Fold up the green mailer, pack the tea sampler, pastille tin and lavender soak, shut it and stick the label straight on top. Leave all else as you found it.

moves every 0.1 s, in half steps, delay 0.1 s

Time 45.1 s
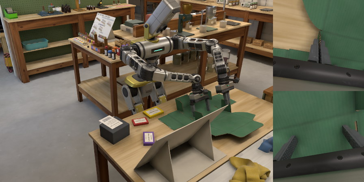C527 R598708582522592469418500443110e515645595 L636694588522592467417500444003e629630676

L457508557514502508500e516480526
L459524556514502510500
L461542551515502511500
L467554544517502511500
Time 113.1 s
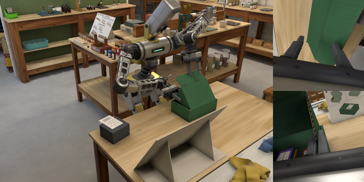C527 R564684580552513416415505448002e474663591 L585652601518595473446532578069e608589680

L502558499517500511479e503530473
L503554497512500508500
L503548497503500503484
L505540496
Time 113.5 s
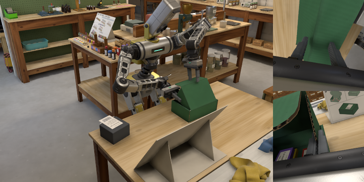C527 R564684580551514415414504449002e474663591 L585663602511598483445520581047e609595675

L507532489500500500495
L511528485
L513530482502500499493
L513528484500500500500
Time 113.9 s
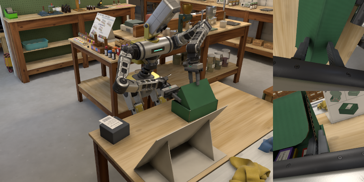C527 R564684580551514415414504449002e474663591 L586667599512598482445521581040e610598673

L510524488497500499500
L507520491
hold
hold
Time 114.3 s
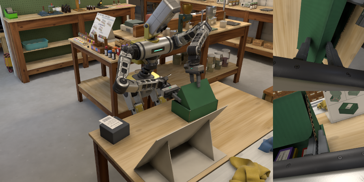C527 R564684580551514415414504449002e475663591 L588669597512597481445523581038e610600672

L504510499
R501496502500498500514
hold
hold
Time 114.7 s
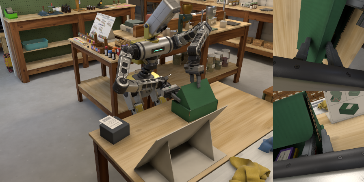C527 R564683580552514416414504448016e475663591 L588670597512597481445522581038e610600672

R490500514
R472494540
R445492542
R418492520502504499524e434486506
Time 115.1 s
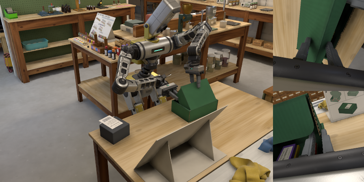C527 R560682586552514416415504448016e473664592 L588670598512597481445522581038e610600672

R418480475504518500500e436470500 L504512499497500497500
R436460426510538505500e473464495 L506518500490502491500
R456448401516550509500e508464488 L502526506482502487500
R468442399519556510500e533462481 L496532512477500483500
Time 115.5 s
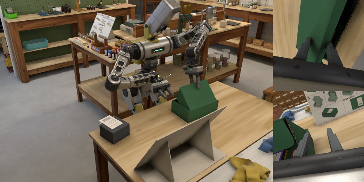C527 R545676577536520409407505464040e463659592 L588672598516596476447529580039e610599672

R469448428532538516500e517460487 L493534515475500484500e474466510
R461462470546510521500e473454497 L491536516477500485503e474476504
R452474503553488523500 L491534516483500489500e486494497
R455482521555476522500 L493532511
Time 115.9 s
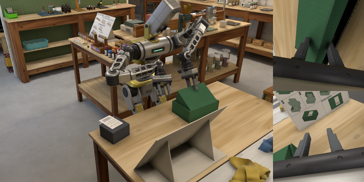C527 R537666565514547413401498483040e464650590 L586679601527588460452548573043e606593674

R456486531557472521500 L495528508
R455486534557470521500 L496528508502500499526
R454484532557470521500 L493526511508500505500
R452482533557470521500 L489516515515500511515
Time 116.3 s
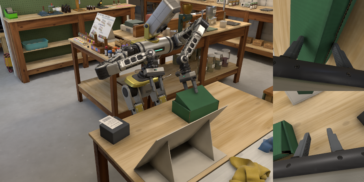C527 R527662572519580444408494461040e450641594 L585685603528587459453550573070e605594673

R459484533551474517500 L486514520523500515500
R467488525539480513500 L486516520525500514500
R480492514524488508500 L487522518523500515500
L492522512518500515500e514524491
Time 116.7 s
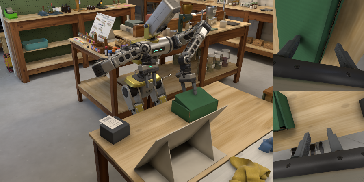C527 R519659578516596477417500444040e446638596 L582688607519594473448533579085e608598672

L496522508512500510500
L498522505
L499524503
L500524500502500499500
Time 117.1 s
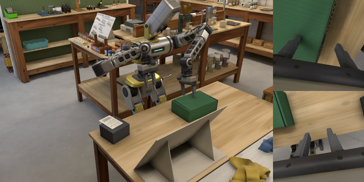C527 R518658578515596479418501443040e446638596 L581692608513597479447525581085e611602671

L500516500
R500502500 L500514500
hold
hold
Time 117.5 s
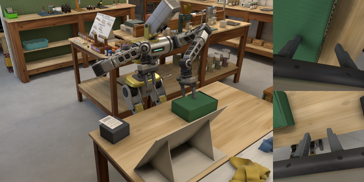C527 R518658578515596479418500443040e446638596 L581693608514596478447526580085e610603670

hold
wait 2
R502502495501500502500
hold
hold
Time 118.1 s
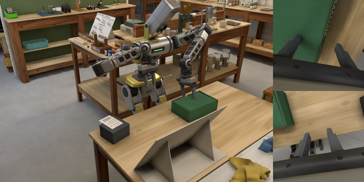C527 R518659578515597479418500443040e446638596 L581693608515596478447527580085e610603670

hold
L500498500
L500478500
L500446500e505478519
L507422506501496502460e505464530
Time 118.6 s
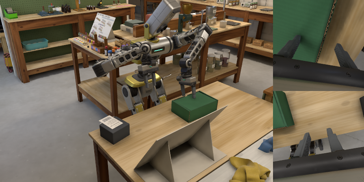C527 R519659578515597479418500443040e446638595 L581692608514597479447525581085e611603670

L533434532498474505460e526460552
L565456559493450511460e545460575
L579468573490438514485e550464588
L579470573490438514500e557482594
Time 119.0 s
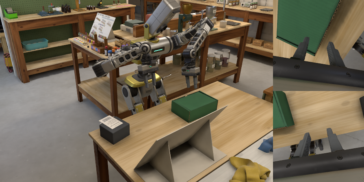C527 R518659578515597479418500443040e446638595 L588678615514597480431524568045e616594682

L579470573492438512500e564502596
L581470572492436512500e566518601
L581468572492438514500e563532605
L581468574492438514500e555542606
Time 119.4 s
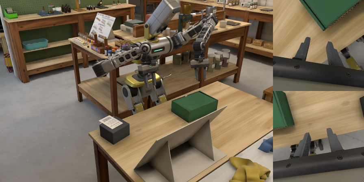C527 R519659578515597479418500443040e446638595 L606671631514597478406519527040e629594703

L581468574492436512500e544548605
L581470572492436512500
L581470572492438512500e522550599
R498500501 L578470571493440511500e517556590
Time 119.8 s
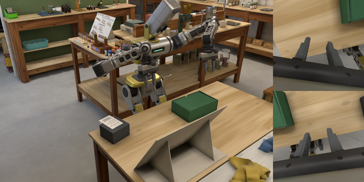C527 R519659578515597479418500443040e446638595 L623664647514597478403509480040e639603727

L565476559495450508500e506542568
L548482542496464506500
R500500500 L526490522499480503500
hold
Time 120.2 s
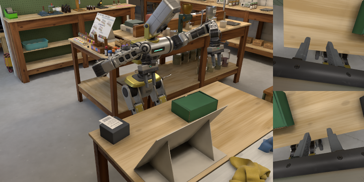C527 R518659578515597479418500443040e446638596 L636659660515597478416500446040e641613743

hold
L499500498500500500500
hold
hold
R501500502
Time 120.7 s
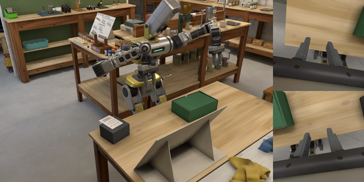C527 R518659578515597479418500443040e446638595 L637659661515597479418500443040e641613743

hold
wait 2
B500500496
B500500484
R498500501 B500500467
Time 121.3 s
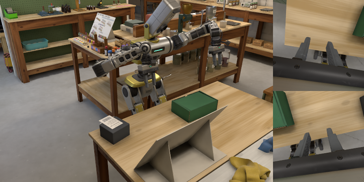C527 R518659578514597479418500443040e446638596 L637659660515597479418500443040e641613743

L499498498 B500500451
R496500500 B500500440
L499500498 B500500435
B500500435
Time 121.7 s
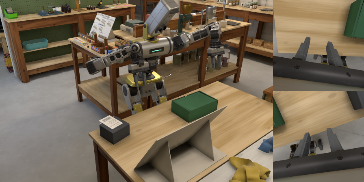C527 R501659580511597477411500455040e432638607 L630659645512597477411500455040e645613726

B500500440
B500500450
B500500464
R503500501 B500500481
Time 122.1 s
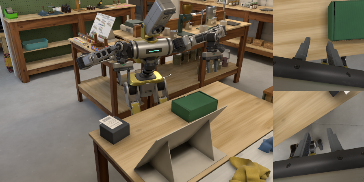C527 R479659585507597475404500472040e416638625 L618659625507597475404500472040e647613703

L503500501
R504500499 L503500503
hold
hold
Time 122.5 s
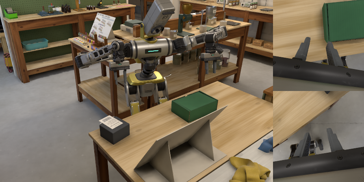C527 R475659587506597475403500475040e413638628 L616659623506597475403500475040e647613699

hold
hold
R488502490487488505496
R473506478470474511500
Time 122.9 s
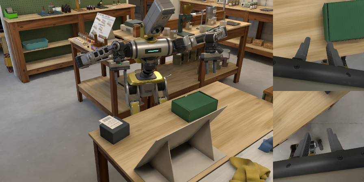C527 R475659586506596474403499474040e414638628 L616659623506597475403500475040e647613699

R459510471458462518500
R450510463446454522500
R448508460443450524500
R449506461443450524500
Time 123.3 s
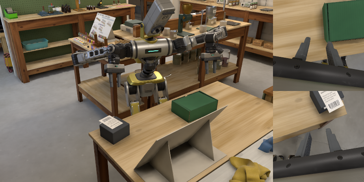C527 R466661579506583444417473451036e405639640 L616659623506597475403500475040e647613699

R452506463440450522500
R454506464440448522500
R455504466440448522500
R453502466440450522500e497480572
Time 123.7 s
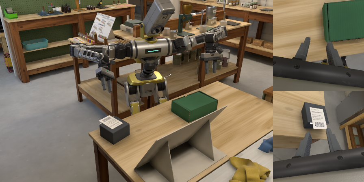C527 R456662571520554418446437445036e396633666 L616659623506597475403500475040e647613699

R453504471440450522500e500498545
R453506473441450524500e498520518
R459512475443448524500e496536491
R462512472442448522500
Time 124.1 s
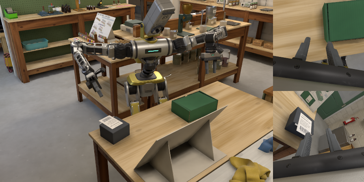C527 R445663564546521414478409466036e395632677 L616658623506597475403500475040e647613699

R474536469446452522500
R487550464452458520500
R506554466470476511500
R518550474
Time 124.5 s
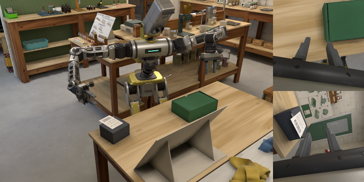C527 R441672557571501430500400498036e396639663 L616659623506597475403500475040e647613699

R514530486
R505510496500500500500
R500502500
hold
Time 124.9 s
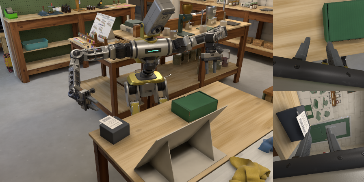C527 R443677555572500431500400501036e398640654 L616659623506597475403500475040e647613699

R502504499
R507520495
R515542488
R529560476
R539564468
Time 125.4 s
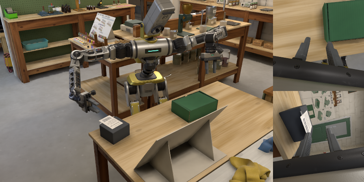C527 R445682553572500431500400500036e400641651 L616659623506597475403500475040e647613699

R539544468
R530516472
R522502479
R516498485
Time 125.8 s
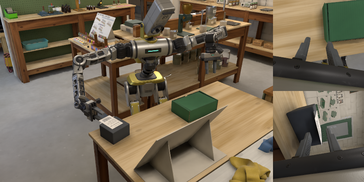C527 R452691547572500431500400500036e405646640 L616659623506597475403500475040e647613699

R507498491
R503498497500500500464
hold
R500500500
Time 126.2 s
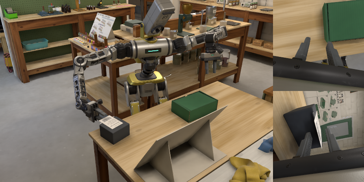C527 R455691545572500431500400500019e406646639 L616659623506597475403500475040e647613699

hold
hold
hold
R500498500
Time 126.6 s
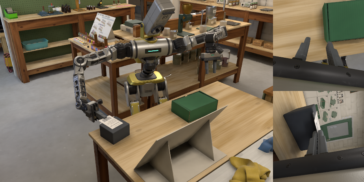C527 R455691545572500431500400500000e406646639 L616659623506597475403500475040e647613699

R500484500
R500466500
R503448501
R512436504503498501500
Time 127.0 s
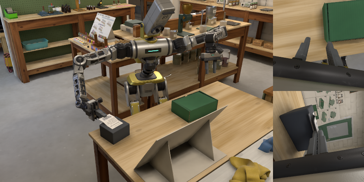C527 R455687545572500431500400500000e405645640 L616659623506597475403500475040e647613699

R552442508511490507500
R592454512518484513500
R615468517519480516500
R622482518521478516500
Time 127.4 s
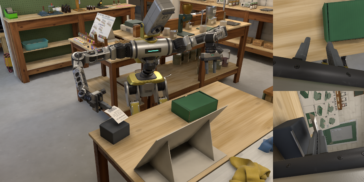C527 R466675546576508436505400493000e403641644 L616659623506597475403500475040e647613699

R625488519523478515500e530462448 Le500502500
R625488519523478515500e540446442
R621486521522478518500e555436435
R621490521522480518500e565434435
